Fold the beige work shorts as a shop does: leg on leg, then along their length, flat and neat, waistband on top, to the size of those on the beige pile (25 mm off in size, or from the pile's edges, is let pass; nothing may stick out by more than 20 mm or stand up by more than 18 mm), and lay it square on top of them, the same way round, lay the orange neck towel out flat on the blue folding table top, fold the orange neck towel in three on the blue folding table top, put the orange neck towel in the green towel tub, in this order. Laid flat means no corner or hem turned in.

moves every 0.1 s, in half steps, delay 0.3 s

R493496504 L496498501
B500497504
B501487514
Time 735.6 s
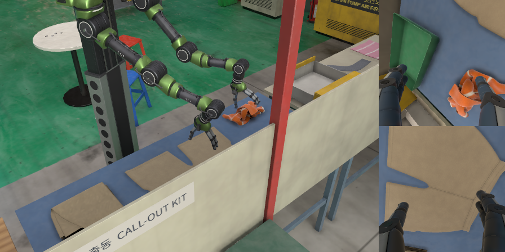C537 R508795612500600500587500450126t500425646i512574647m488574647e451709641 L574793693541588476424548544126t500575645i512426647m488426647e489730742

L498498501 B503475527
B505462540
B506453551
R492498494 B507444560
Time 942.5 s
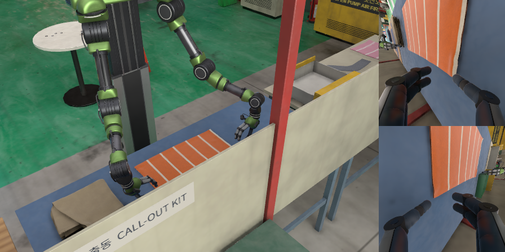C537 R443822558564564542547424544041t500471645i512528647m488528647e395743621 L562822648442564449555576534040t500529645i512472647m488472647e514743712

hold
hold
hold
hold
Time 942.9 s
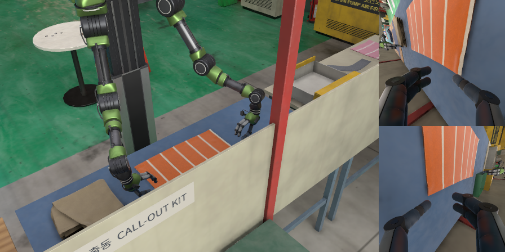C537 R443816558564564542547424544041t500471645i512528647m488528647e395735621 L562816649442564449555576534040t500529645i512472647m488472647e514736712

hold
R506496507500504500500 L498496501500494500500
R513496511502508499500 L496496499499490502500
R526494518502514499500 L495494497499482504500
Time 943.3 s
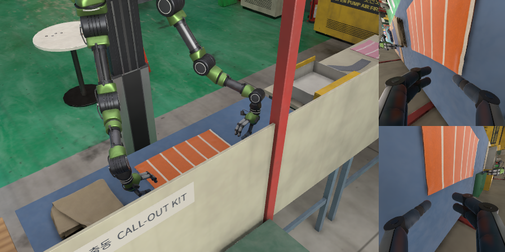C537 R443815558564564542547424544041t500471645i512528647m488528647e395736621 L562815649442564449555576534040t500529645i512472647m488472647e514736712

R535492522503518497500 L493494498499476504500
R543492530503522497500 L493492496500470506500
R551490534505526496500 L491492496498464509500
R557490541507532496500 L490490494497458511500
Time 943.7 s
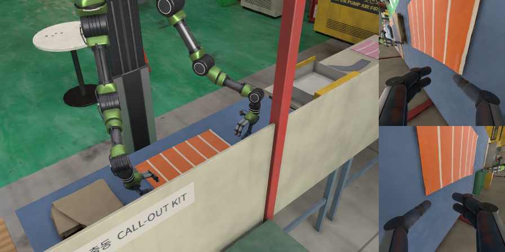C537 R446815560567563539549423541041t500471645i512528647m488528647e396738625 L561815648445563445551577538040t500529645i512472647m488472647e512737713

R562488545507536496500 L490490494497454513500
R565488549509536495500 L491488496497452513500
R564488553509536495500 L491488496498450515500
R562488554509538495500 L491490498498450515500
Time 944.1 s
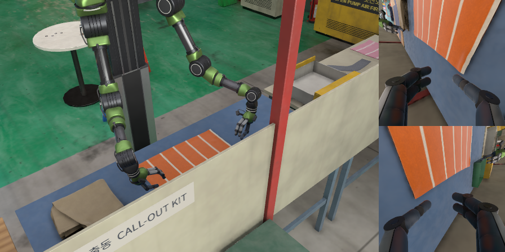C537 R455813565573561529554421530041t500471645i512528647m488528647e396742633 L560814647455560433538580546040t500529645i512472647m488472647e507741717

R561488556511538495500 L491490498498450515500
R557488557511538495500 L492490502500450515500
R556488559511536495500 L492490502498450515500
R554490560513536494500 L493492504498450517500
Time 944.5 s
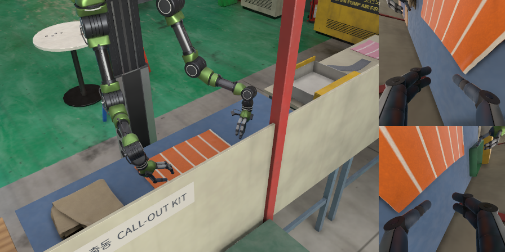C537 R466812573579559516557419514041t500471645i512528647m488528647e396745643 L560812646471556423517583553040t500529645i512472647m488472647e500744721

R552490561513536494500 L491492506498450517500
R548490564515538496500 L492492508499450519500
R545490565515538496500 L492492508499452519500
R541490566515536496500 L491494511499452519500
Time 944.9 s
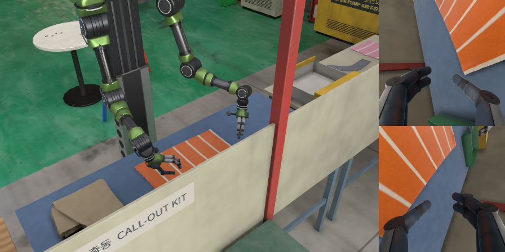C537 R475810582583556504556417497041t500471645i512528647m488528647e394748652 L559811646489554417495584555040t500529645i512472647m488472647e493746724

R539492568515536496500 L491494513501452518500
R535492569515536496500 L491496513501452518500
R534494572517536495500 L490496515501452518500
R530494573518536497500 L490496515499452521500
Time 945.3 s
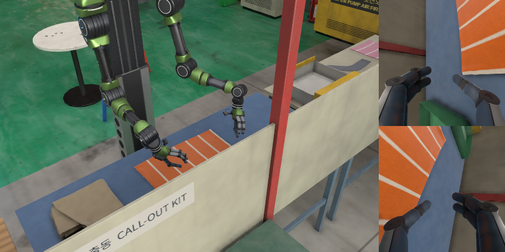C537 R482809592583555491552417479041t500471645i512528647m488528647e391749660 L559810647506554416472582550040t500529645i512472647m488472647e487748728

R528496573518536497500 L488496518499452521500
R524494574518534499500 L488498518499452521500
R521496577520534499500 L487500520502452522500
R519496578520534499500 L485500521502454522500
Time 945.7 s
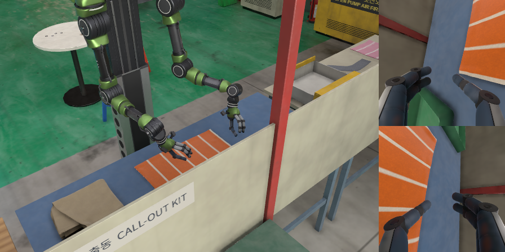C537 R487808602581555481546419464041t500471645i512528647m488528647e388750665 L558810649520555419454578542040t500529645i512472647m488472647e482749730

R516498581522534498500 L484498523502454522500
R514500581523534500500 L482500524500454523500
R510500582523534500500 L482500526501454525500
R508500583523534502500 L480502524501454525500
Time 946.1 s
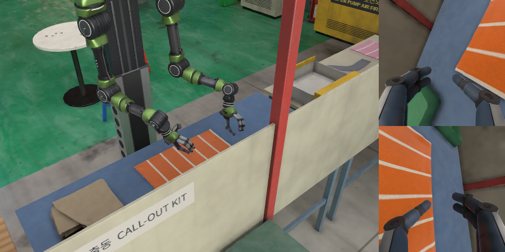C537 R490808614577558471537424447041t500471645i512528647m488528647e384750669 L556810652534559427435571527040t500529645i512472647m488472647e477750733

R506502583523534502500 L478502527502454524500
R502502584524534504500 L476502527502454524500
R500504585524534504500 L476502527503454526500
R496502586524534506500 L474502528503454526500
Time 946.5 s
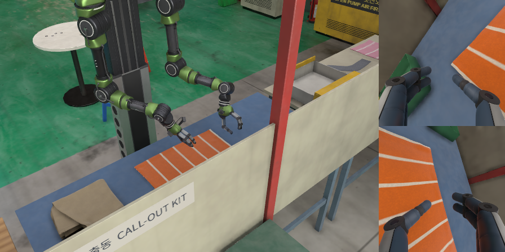C537 R492808628569563464525433430041t500471645i512528647m488528647e380750671 L553810657544565438420560507040t500529645i512472647m488472647e471750737

R495504588526534505500 L472504528503456526500
R491504589527532507500 L471504529503456526500
R489506590527532507500 L470504527504456528500
R485506591527532507500 L466504528504456528500
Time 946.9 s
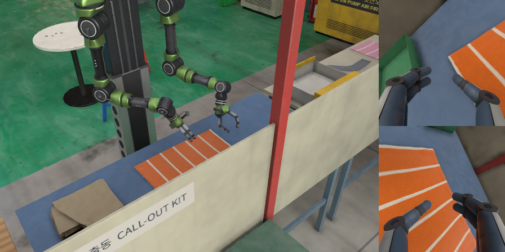C537 R492809641559570460512443419041t500471645i512528647m488528647e378750671 L550811661548573451413548487040t500529645i512472647m488472647e467750739

R484506592527532509500 L466504528504456528500
R482506592528532511500 L464504528504458530500
R480506593528532513500 L462504529504458530500
R477506591528532513500 L460502528506458529500
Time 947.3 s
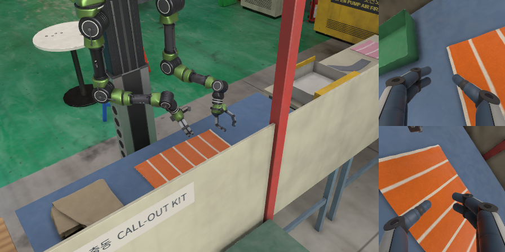C537 R490810656549578461498456410041t500471645i512528647m488528647e377750670 L545812666546581464413535466040t500529645i512472647m488472647e464750741

R473506592528530513500 L460502528506458529500
R471506593527530515500 L458502528506458529500
R469504593527530515500 L456504529505458532500
R468504594528530517500 L455502527505458532500
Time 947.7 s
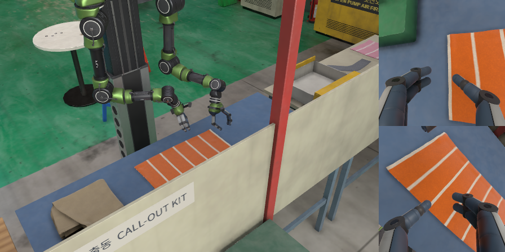C537 R486811670536587465485469406041t500471645i512528647m488528647e377750670 L539813671539589477418522447040t500529645i512472647m488472647e462749743

R466504588528528517500 L457500524506462529500
R474504565520520513500 L467500517504472522500
hold
L493498504502494506500
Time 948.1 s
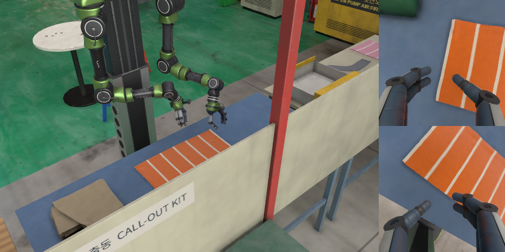C537 R481812685523594474471481406041t500471645i512528647m488528647e378750669 L532814675528595487430511430040t500529645i512472647m488472647e460749745

R497500505502502501500 L496498501
hold
R498498501
hold
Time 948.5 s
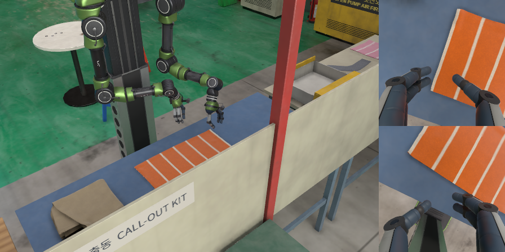C537 R479813690519596477467484407041t500471645i512528647m488528647e379750669 L530814676523597490434508425040t500529645i512472647m488472647e459749745

R492498515503504503500 L491500505499494504500
R481500543511514509500 L478500512502482514500
R470502566519520516500 L465500518504472524500
R465502576522524519500 L460498519505468528500
R466502572522522519500 L459498517505468528500
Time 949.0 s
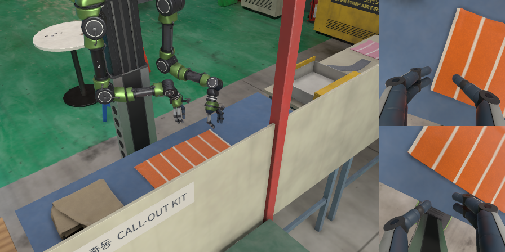C537 R479813690517596478466485407041t500471645i512528647m488528647e379750669 L529814676522597491435507424040t500529645i512472647m488472647e459749746

R470500564519520518500 L463498516506472523500
R473500553516516514500 L468498513505476519500
R479500543512514513500 L474498511504482515500
R483500529509510510500 L481496507501488512500
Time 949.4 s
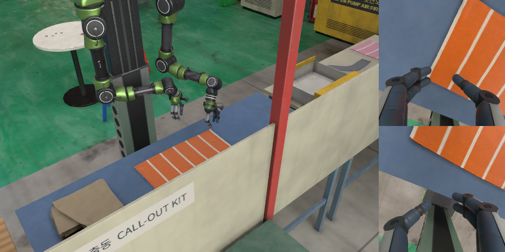C537 R474813700507599486457490410041t500471645i512528647m488528647e380750669 L524814679510599495447501416040t500529645i512472647m488472647e458748746

hold
R494498508
hold
hold
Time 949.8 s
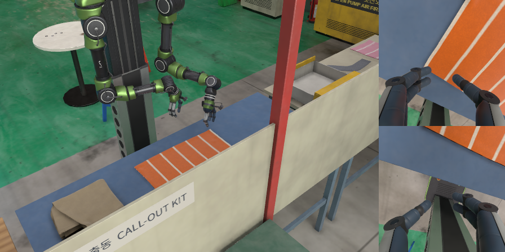C537 R470813708498600494450493414041t500471645i512528647m488528647e381750669 L519814681500600498457498410040t500529645i512472647m488472647e456748747

hold
R498500501 B500501499
B503506493
B507516482
B513529469
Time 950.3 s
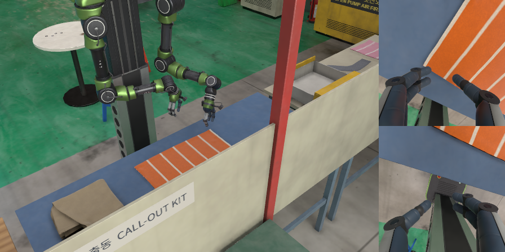C537 R470813709497600495450494414041t500471645i512528647m488528647e381750669 L519813681499600498458498410040t500529645i512472647m488472647e456748747

B518540457
L511504503501500502500 B522548447
B525554440
B527558435
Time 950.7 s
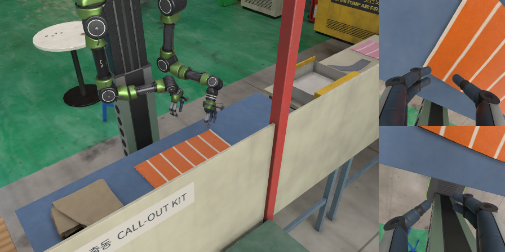C537 R476813707497600495444494417041t500471645i512528647m488528647e388750675 L523813676500600498452498412040t500529645i512472647m488472647e470748746

L497500497 B528559434
B528557436
B525553441
B522546448
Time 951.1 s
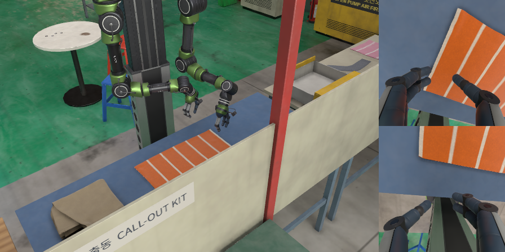C537 R500813702496600495431494428041t500471645i512528647m488528647e406750685 L541813663499600498437498422040t500529645i512472647m488472647e500748740

B517537458
B512527470
B506515484
hold
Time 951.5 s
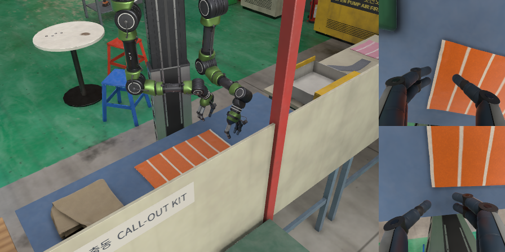C537 R519813692495600496420494441041t500471645i512528647m488528647e422750691 L553814646498600499425498434040t500529645i512472647m488472647e523748731

hold
hold
hold
hold
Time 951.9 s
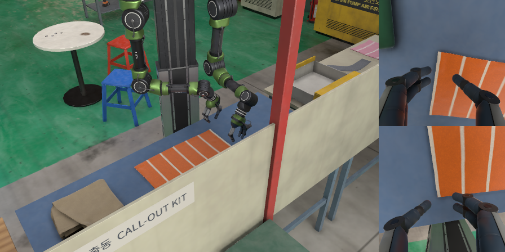C537 R523813689495600496417494444041t500471645i512528647m488528647e425750691 L555814642498600499422498437040t500529645i512472647m488472647e528748729

hold
hold
hold
hold
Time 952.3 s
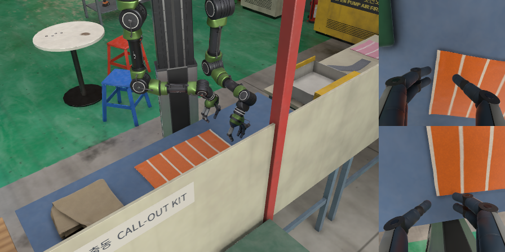C537 R522813689495600496417494444041t500471645i512528647m488528647e426750691 L554813642499600499422498437040t500529645i512472647m488472647e527748729

R496508501 L496508501
R496522501 L498520501
R496540499 L498540501
R496554499 L498554501
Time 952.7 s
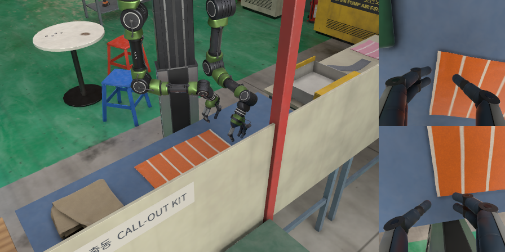C537 R523813689495600496417494444041t500471645i512528647m488528647e426750691 L555814642499600499422498437040t500529645i512472647m488472647e528748729

R496564499 L498562501
R494568500 L498566501
R492570500 L496566501
R494566500 L496566501
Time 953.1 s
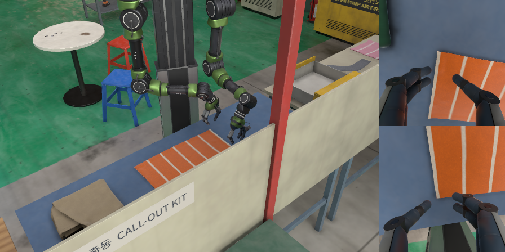C537 R523818689495600496417494444041t500471645i512528647m488528647e426750691 L555819642499600499422498437040t500529645i512472647m488472647e528748728

R494558500 L496556501
R496544499 L498544501
R496528501 L499526502
hold
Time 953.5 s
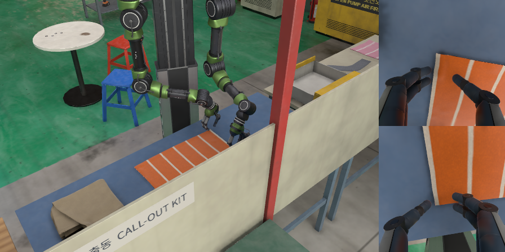C537 R522831689495600496417494444041t500471645i512528647m488528647e428750691 L554831642499600499422498437040t500529645i512472647m488472647e530749726

hold
L498500501
hold
hold
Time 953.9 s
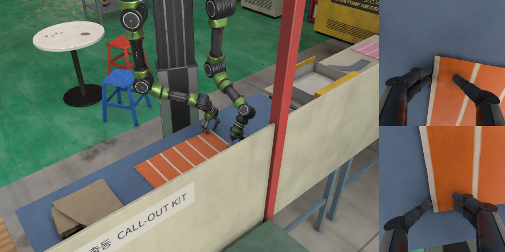C537 R521835688495600496417494444041t500471645i512528647m488528647e429750691 L554835642499600499422498437040t500529645i512472647m488472647e530749725

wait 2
R498502501 L499502502
R498504501 L499504502
R498506501 L499508502
R498508501 L500508500
R498508501 L500510500
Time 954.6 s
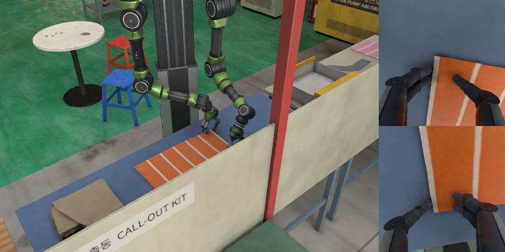C537 R521836689495600496417494444041t500471645i512528647m488528647e429750691 L554835642499600499422498437040t500529645i512472647m488472647e530749725

R498508501 L498510501
R500508500 L498510501
R500508500 L498508501
R498508501 L499508502
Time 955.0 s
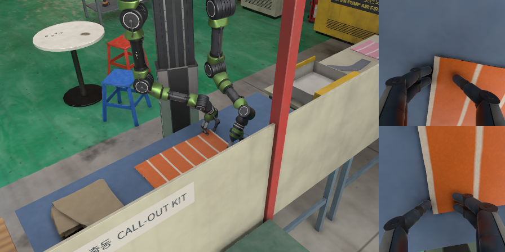C537 R521837688495600496417494444041t500471645i512528647m488528647e429750691 L554837642499600499422498437040t500529645i512472647m488472647e530749724

R498506501 L499510502t500501500
Rm500499500 L499508502
hold
L499506502
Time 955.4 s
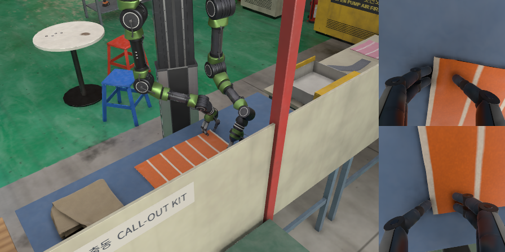C537 R521837688495600496417494444040t500472645i512528647m488529647e430750691 L554838642499600498422498437040t500529645i512472647m488472646e531749724

Lt500501501
Rt500499501
Rm500498500
Rt500498501 Lm500500501
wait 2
Rt500505500i500495500m500495500 Lt500495500i500505500m500505500
hold
Ri500495500m500495500 Lt500495500i500505500
Rt500505500i500495500m500495500 Lt500495500i500505500m500505500
Rt500505500i500495500m500495500 Lt500495500i500505500m500505500
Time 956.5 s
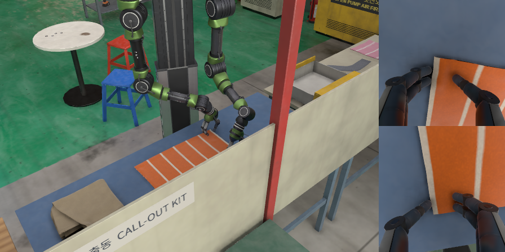C537 R521837688496600497417494444039t500472646i512527647m488527647e429750691 L554838642499600499422498437039t500528646i512473647m488472647e531749724

R498504501t500505500i500495500m500495500 L499506502t500495500i500505500m500505500
Rt500505500i500495500m500495500 Lt500495500i500505500m500505500
Rt500505500i500495500m500495500 Lt500495500i500505500m500505500
R499506502t500505500i500495500m500495500 Li500505500m500505500
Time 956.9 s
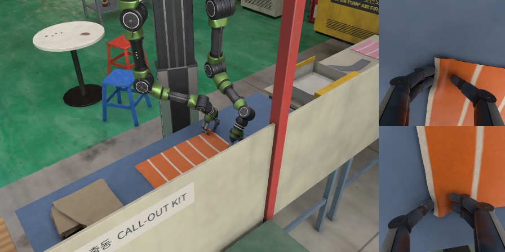C537 R521837688495600496417494444028t500478645i512522647m488522647e430750691 L554838642499600498422498437028t500523645i512479647m488478646e531749724

Rt500505500i500495500m500495500 L499508502t500496500i500505500m500505500
Rt500505500i500495500m500496500 Lt500496500i500505500m500505500
Rt500505500i500495500m500496500 Lt500496500i500505500m500505500
R498504501t500505500i500495500m500496500 L499506504t500496500i500505500m500505500
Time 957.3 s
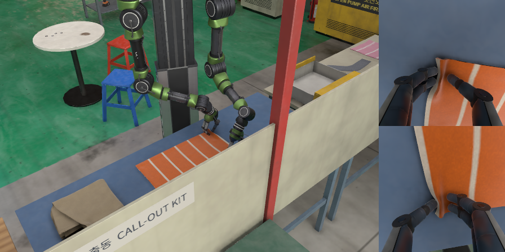C537 R521837688495600496417494444015t500484645i512517647m488517646e430750691 L554838642498600498422498437016t500518645i512485647m488484646e531749724

Rt500505500i500495500 Li500505500m500505500
Rt500505500i500495500m500496501 Lt500502501i500505500m500505500
Rt500506500i500494500 L499508504i500506500m500505500
Rt500507499m500495500 Li500506500m500506500
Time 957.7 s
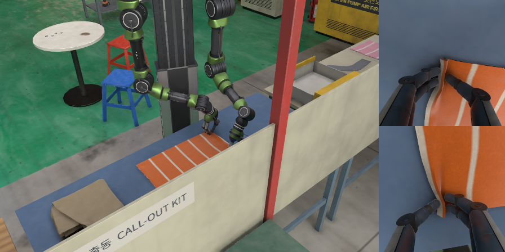C537 R521837688495600496417494444007t500489646i512512647m488513646e430750691 L554838642499600498422498437008t500514645i512490647m488489647e531749724

R498508501t500509496i500493497m500494498 Li500506499m500506499
R498508501t500522488i500482492m500483493 L499508502i500507499m500506499
R498506501t500532479i500474486m500474487 Lt500499500i500504499m500504499
Rt500534476i500471484m500472485 L497506503t500487495i500511495m500510495
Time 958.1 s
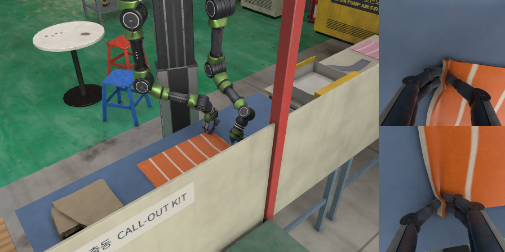C537 R521837688495600496417494444004t500491647i512511648m488512647e430750691 L555838642499600498423498437006t500516646i512494648m488493647e531749724

R498504501t500533477 Lt500475487i500520488m500520489
Ri500472485m500474486 Lt500467480i500527483m500526484
L499506502
R498506501 Li500525485
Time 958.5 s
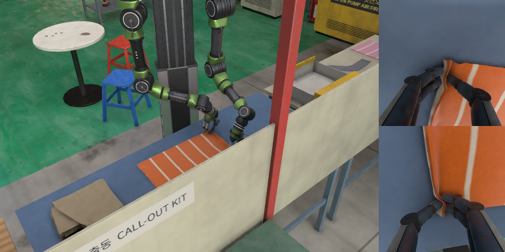C537 R521837688495600496417494444000t500494645i512510646m488510646e430750691 L554838642499600498423498437003t500516645i512496647m488496647e531749724

hold
hold
L499506502
hold
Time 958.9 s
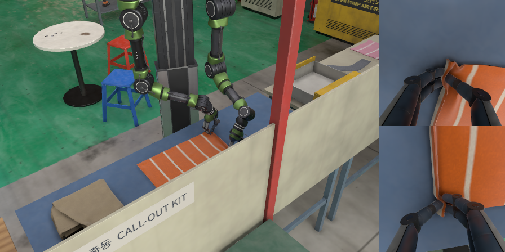C537 R521837688495600496417494444000t500494645i512509646m488510646e430750691 L554838642499600498422498437000t500514644i512497646m488497645e531749724

L499508502
hold
L499506502
hold
hold
hold
hold
L499508502
hold
L499506502
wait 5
L499508502
hold
hold
R496502499501500498500 L496500501504500499500
R494498500 L494494500
R491490496501500496500 L491486498505500496500
R488484495503500495500 L488480495505500496500
R486476494502500493500 L485472492505500495500
R483470492504500493500 L483468490505500496500
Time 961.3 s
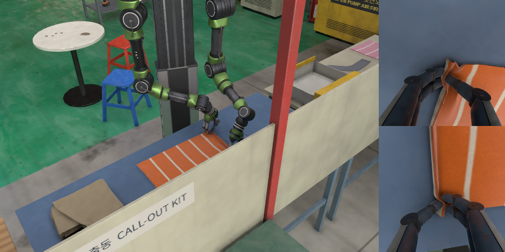C537 R521837688496600496417495444000t500494645i512509646m488509646e428750691 L554837642499600499423499437000t500514644i512497646m488497645e531749724

R478466489504500493500 L478464487507500494500
R474464486504500493500 L475462484507500494500
R472462483504500491500 L469462479507500494500
R468462482504500491500 L466462476507500494500t500470482
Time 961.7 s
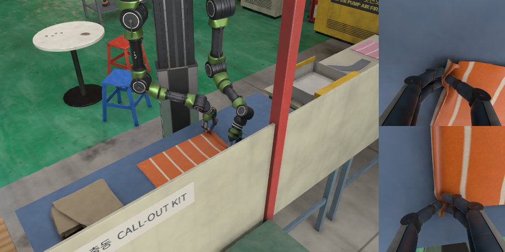C537 R519833687499600498417498444000t500495645i512509646m488509646e423750692 L552833640501600502423502437000t500514644i512497646m488497645e531749725

R465462478505500488500 L462462475509500494500
R463464477505500488500 L459464472509500494500
R458468476506500490500 L457468472509500494500
R458470474504500491500 L454470469509500494500
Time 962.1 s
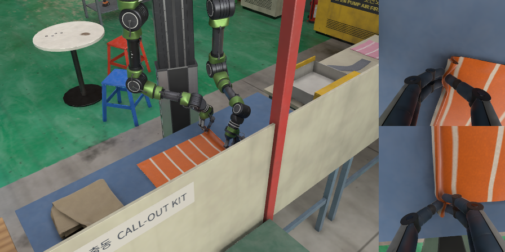C537 R515828684503600500417503444000t500495645i512509646m488509646e418749693 L548828638504600506423507437000t500514644i512497646m488497645e532749724

R455474473504500491500 L452472468506500492500
R453478471506500490500 L450476468507500494500
R453482471505500488500 L449480466507500494500
R452484469505498488500 L449484466509500494500
